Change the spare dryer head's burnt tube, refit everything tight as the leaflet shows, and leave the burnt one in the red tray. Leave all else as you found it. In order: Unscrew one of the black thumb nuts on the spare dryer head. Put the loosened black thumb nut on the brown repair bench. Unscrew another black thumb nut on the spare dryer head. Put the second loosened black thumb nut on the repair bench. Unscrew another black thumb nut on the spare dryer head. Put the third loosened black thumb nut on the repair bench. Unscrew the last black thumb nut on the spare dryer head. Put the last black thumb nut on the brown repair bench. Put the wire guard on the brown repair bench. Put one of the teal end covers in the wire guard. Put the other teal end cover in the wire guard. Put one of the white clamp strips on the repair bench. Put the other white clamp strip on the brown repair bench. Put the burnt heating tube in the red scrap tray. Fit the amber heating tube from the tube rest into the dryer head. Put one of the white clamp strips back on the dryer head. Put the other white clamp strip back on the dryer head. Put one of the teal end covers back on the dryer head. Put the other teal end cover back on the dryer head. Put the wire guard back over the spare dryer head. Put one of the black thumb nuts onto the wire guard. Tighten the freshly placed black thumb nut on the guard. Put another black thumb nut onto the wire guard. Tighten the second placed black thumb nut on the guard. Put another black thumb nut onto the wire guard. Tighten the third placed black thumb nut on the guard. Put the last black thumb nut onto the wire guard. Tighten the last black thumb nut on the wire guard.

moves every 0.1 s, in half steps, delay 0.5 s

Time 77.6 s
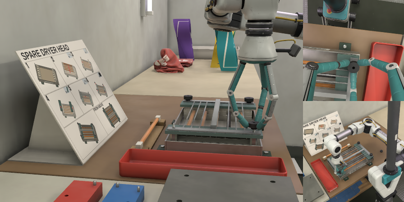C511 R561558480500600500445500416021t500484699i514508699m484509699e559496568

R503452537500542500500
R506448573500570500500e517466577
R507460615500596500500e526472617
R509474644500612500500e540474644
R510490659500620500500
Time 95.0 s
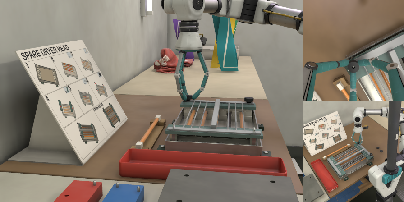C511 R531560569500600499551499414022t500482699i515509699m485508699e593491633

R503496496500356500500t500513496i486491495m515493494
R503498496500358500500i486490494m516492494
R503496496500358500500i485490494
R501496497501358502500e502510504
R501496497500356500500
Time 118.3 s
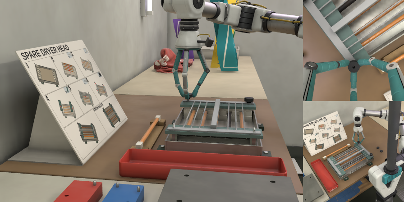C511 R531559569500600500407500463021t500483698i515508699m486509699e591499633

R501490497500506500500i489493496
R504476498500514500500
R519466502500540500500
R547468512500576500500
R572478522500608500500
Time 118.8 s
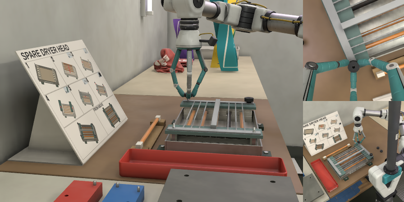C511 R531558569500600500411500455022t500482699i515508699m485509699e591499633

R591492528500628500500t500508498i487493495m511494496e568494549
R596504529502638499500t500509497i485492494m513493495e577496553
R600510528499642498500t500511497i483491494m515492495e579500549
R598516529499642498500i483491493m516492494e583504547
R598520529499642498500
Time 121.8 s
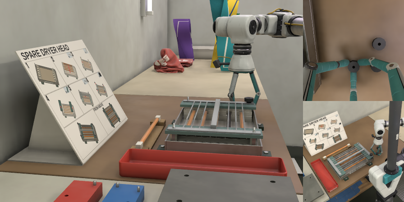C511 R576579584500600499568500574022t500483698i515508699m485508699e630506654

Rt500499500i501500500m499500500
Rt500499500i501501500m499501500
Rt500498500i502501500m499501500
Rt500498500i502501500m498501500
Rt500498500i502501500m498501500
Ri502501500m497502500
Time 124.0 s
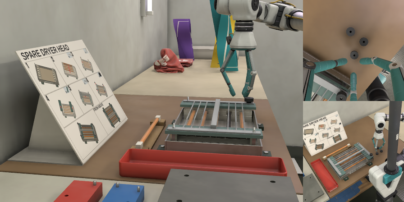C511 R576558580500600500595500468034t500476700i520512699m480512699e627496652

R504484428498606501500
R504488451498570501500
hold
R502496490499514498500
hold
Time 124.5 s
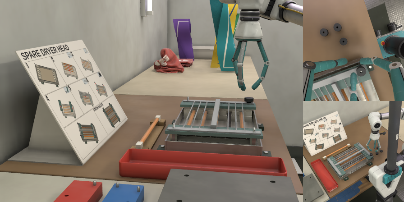C511 R577552565500600501528501404034t500476700i520512699m480512699e613485645

hold
R503500496500500500500
hold
hold
R501514497500506500500
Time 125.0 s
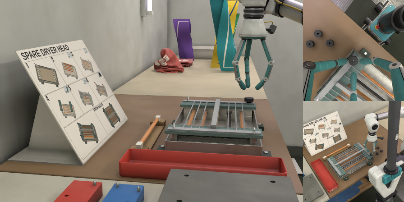C511 R577550559500600500497500400034t500476700i520512699m480512699e609482641

R501530497500514500500
R501540497500518500500
R501540497501516502500
R503534496501514502500
R504530498500510500500
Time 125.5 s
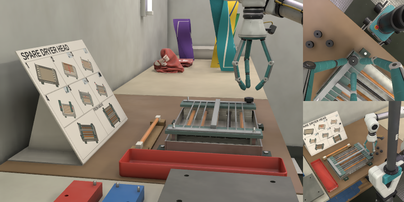C511 R577551559500600500496500400034t500476700i520512699m480512699e609482641

R501520497500508500500
hold
hold
R503498496
hold
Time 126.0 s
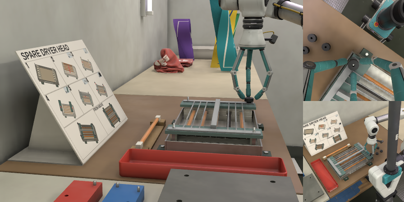C511 R577559559500600500485500401034t500476700i520512699m480512699e608485642

hold
Rt500505500i496498500m503498500
R501498497500498500500
Rt500506500i496498500m503498500
Rt500501499i496498500m503498500
R501498497500496500500i496498500m504498500
R501498497500492500500i496498500m499500500
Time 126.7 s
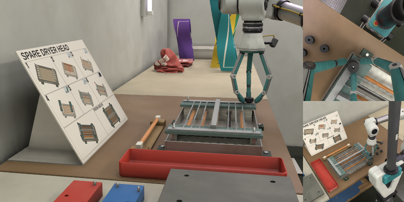C511 R577560559500600500483500401034t500477700i520512699m480512699e607486642

R501498497500480500500t500507499i494496498m506497498
R501498497500466500500t500516495i483490493m517490493e508502507
R501498497500446500500t500519494i479487490m522488491
R501498497500428500500
R503498496501406502500t500516495i480486491m522490492
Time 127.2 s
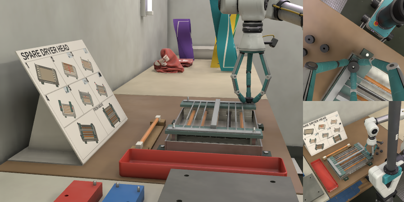C511 R577560559500600500485500401025t500480699i515509700m484509700e607486642

R501498497501390502500i481486491m522491492
R501496497500374500500e504518507
R501496497500364500500
R503498496500358500500
R503498496500356500500t500517494i479484490m524491491
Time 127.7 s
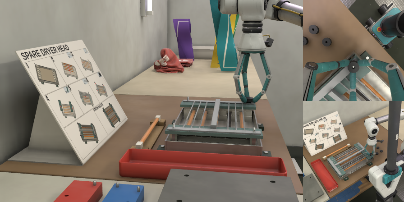C511 R577561559500600500519500402021t500483699i513509699m484507699e607487642

R503498496500356500500t500519493i478484489m525490490e501524506
R503496496500356500500t500520493i476483488m526490489
R503496496500356500500t500521493i474482488m528488489
R503496496500356500500t500522492i473481486m529488487e503516505
R504496498500356500500t500523491i471481485m530487487
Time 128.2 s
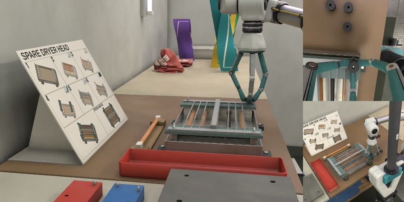C511 R577561559500600500590500456021t500483699i514509699m485507699e606492643

R504498498500356500500
R501498497500356500500
R501496497500356500500e500522504
R502496499500356500500
R502496499500356500500e505514506
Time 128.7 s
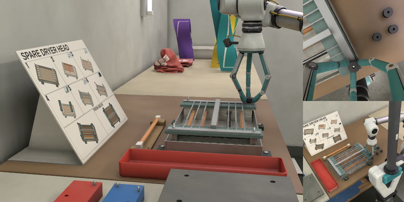C511 R577560559500600500584500555020t500483698i514508699m485508698e605495642

R501496497500356500500
R501496497500356500500
R501498497500356500500
R501496497500356500500e503520505
R501496497500356500500
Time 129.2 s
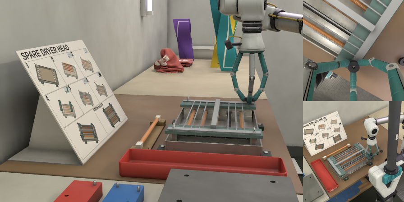C511 R577560559501600500495500600020t500484698i514509699m486508698e604499642

R501496497500354500500t500522492i471480485m531488487e505514504
R501496497500354500500
R501496497500356500500
R501498497500356500500e504518503
R503496496500364500500
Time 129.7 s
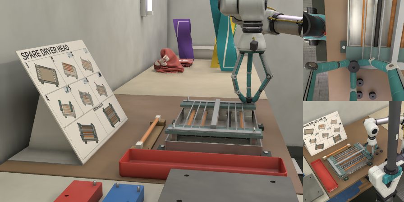C511 R577560559500600500412500547020t500484698i514509699m485508698e602503642

R503496496500402500500
R503498496500446500500
hold
hold
hold
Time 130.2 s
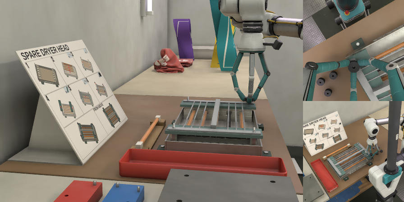C511 R577560559500600500415500448020t500484698i515508699m486508698e602506642

hold
R502496495502506499500t500511497i485490494m516494495
R502496495502518499500t500501500i500500501m500500501
R502496495500548500500t500499500i501500500m499500500
R503498496500582500500t500499500i501501500m499501500e513490507
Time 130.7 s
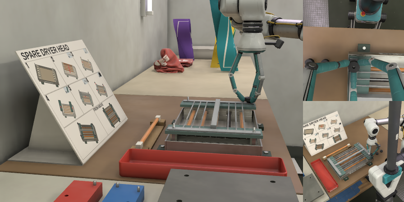C511 R577560559500600500436499423020t500484698i515508699m486508698e602507642

R503498496500612500500t500499499i501501499m499501499
R501498497500630500500t500498499i502502499m498501499
R501498497500638500500i502502500e512488505
R502498499500642500500t500499500
R502498499500642500500m499500500e513484504
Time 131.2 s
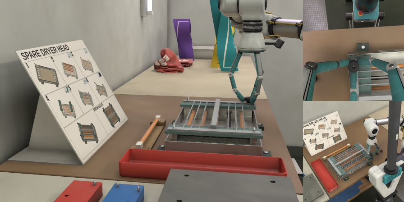C511 R577560559500600500421500439025t500481699i516509700m484510699e601506642

R501498497500644500500t500499501i501501500m499500501
R501498497500644500500t500498501i501501500m498501501
R501498497500644500500t500498501e515484508
R501498497500642500500i501500500
R501498497500642500500
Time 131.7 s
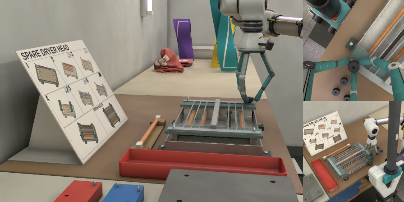C511 R577560559500600500405500531030t500479698i519511699m482511698e602503642

R503498496500644500500t500499500e513482504
R502498499502644499500
R501498497500644500500
R501498497500644500500
R501498497500644500500e513484503
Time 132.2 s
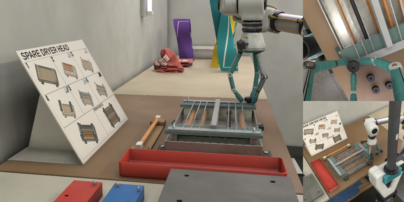C511 R577560559500600500478500597033t500477699i520512699m480512699e604499642

R503498496502644499500
R503498496500642500500
R504498498500642500500
R502498499500644500500e515482503
R501496497500644500500
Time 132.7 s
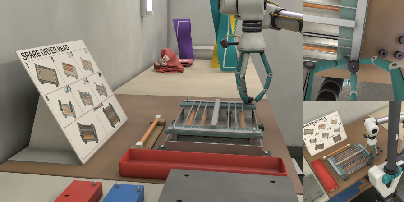C511 R577560559500600499572500569034t500476699i520512699m480512699e605496643

R501498497502644499500
R501498497502644499500
R501498497500644500500e513480503
R501496497500636500500
R503496496500598500500
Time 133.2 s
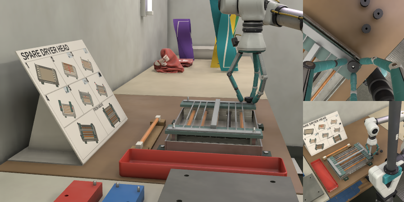C511 R577560559500600499596500473034t500476699i520512699m480512699e607491643

hold
hold
hold
R501498497
hold
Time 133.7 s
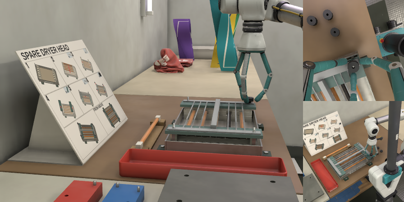C511 R577560559500600500533500406034t500476699i520512699m480512699e608487642

Rt500504500i496498500m504498500
R501498497500496500500
R501498497500492500500t500504500i496498500m504498500
R501498497500484500500t500504500i496498500m504498500
R502498499500466500500t500501500i500499500m500499500
R502498499501438502500t500504499i494496498m506496498
R501498497501410502500t500509497i488492495m513493495
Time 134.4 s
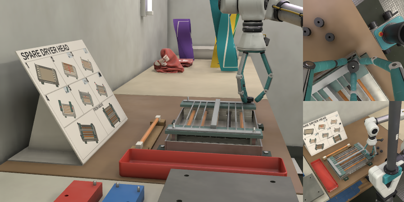C511 R577560559500600500525500403030t500479699i518511699m482511699e607487642

R501498497500384500500t500511496i486490494m515493494e503514505
R501498497500370500500
R501498497500360500500i487490495m514493495
R503498496501358502500i487489495
R501498497501356502500m514493495
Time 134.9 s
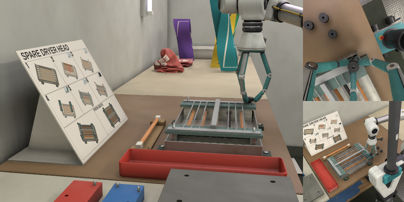C511 R577560559500600499548500412024t500482699i515510699m484508699e607489643

R501498497500356500500t500510497i486489494m515492495e500522504
R501498497500356500500t500511497i485488494
R501496497500356500500
R501498497500356500500e503516505
R501498497500356500500
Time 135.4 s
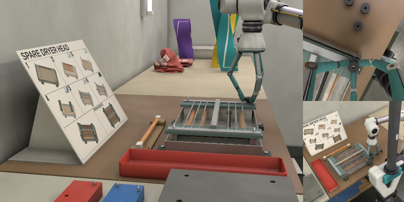C511 R577560559500600499599500487022t500483698i515509699m486509699e606493643

R503498496500356500500
R503498496500356500500
R503498496500358500500e500522504
R503498496500358500500
R503496496500356500500e502516504
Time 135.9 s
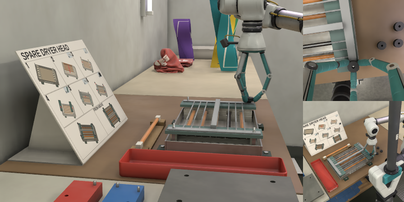C511 R577560559501600500562500579021t500483699i514509699m486509699e605496643

R503498496500356500500
R503498496500356500500
R503498496500356500500e505516506
R503498496500356500500
R503498496500356500500
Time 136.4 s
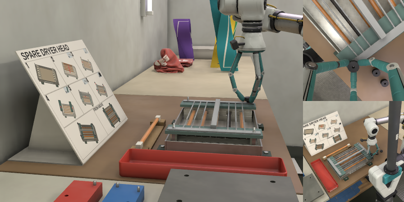C511 R577560559501600500464500593021t500483699i515509699m486509699e603500642

R503498496500356500500
R503498496500356500500e504518503
R503498496500356500500
R503498496500382500500i486487494m516492494
R503498496500426500500
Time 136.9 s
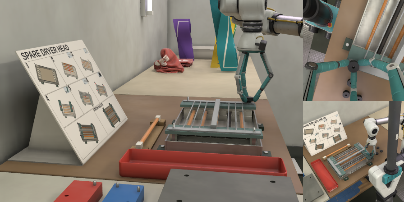C511 R577560559500600500401500517021t500483698i515509699m486509699e602503642

R504498498502466499500
hold
hold
hold
R504498498500506500500t500508498i489490496m512494496
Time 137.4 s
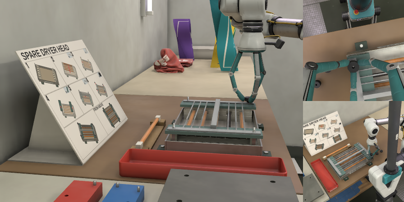C511 R577560559500600500430499429021t500483699i514509699m486509699e602507642

R503498496500518500500t500503499i496497499m504498499
R504498498500550500500t500499500i501500500m499500500
R501498497500582500500t500499500i501501500m499500500e509490504
R501498497500612500500t500498500i502501500m498500500
R501498497500630500500t500497500i502502500
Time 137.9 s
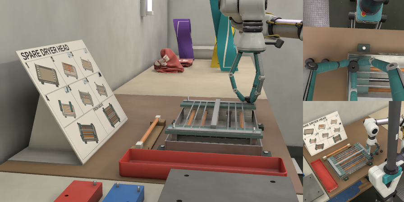C511 R577560559500600500436500423021t500483699i515509699m486509699e601507641

R501498497500638500500t500497500m498500500e513484507
R501496497500642500500i502501500m498501500
R501498497500644500500i502501500m497501500
R501498497500644500500t500499500e514482506
R501498497500644500500
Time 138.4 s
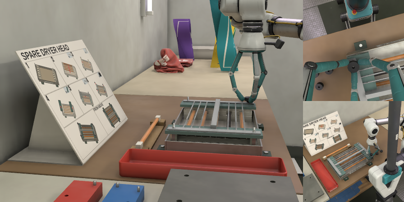C511 R577560559500600500408500461027t500480699i517510699m483511699e602505642

R502498499500644500500i501500500
R502498499500644500500
R501498497500642500500t500499501e514484506
R503498496500642500500
R503498496502642499500
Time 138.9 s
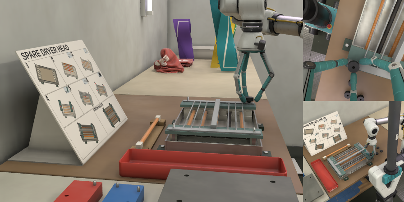C511 R577560559500600500419500559033t500477699i520512699m480511699e603501642

R503498496500644500500
R501498497500644500500e513484504
R501498497501644502500
R501496497502644499500
R501498497500644500500
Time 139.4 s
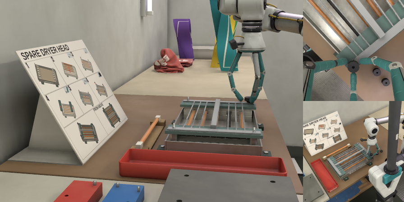C511 R577560559500600500508500600034t500476700i520512699m480512699e604498643

R501498497500644500500e513484504
R504498498500644500500
R503496496500644500500
R501498497500642500500e513482503
R501498497500642500500
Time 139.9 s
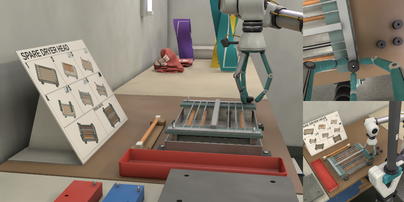C511 R577560559500600499590500544034t500476700i520512699m480512699e605494643

R501498497500644500500
R501498497500636500500e511482503
R502498499502598499500
R501498497500554500500
hold
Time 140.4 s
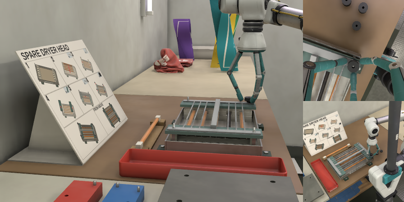C511 R577560559500600499584500445034t500476700i520512699m480512699e607490643

hold
hold
hold
R501498497500498500500t500506500i496498500m504498500
R501498497500494500500
